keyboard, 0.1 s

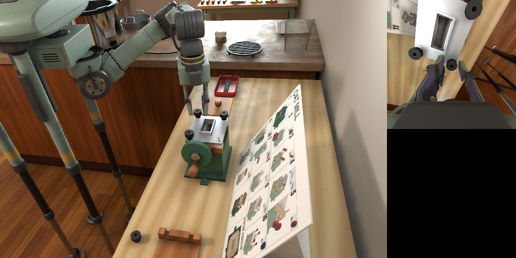R -31 475 739, 0 100 0, -100 0 -9, 31. Base. Camera 645, -5 60 80, 100 9 0

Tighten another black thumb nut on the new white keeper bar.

> q13
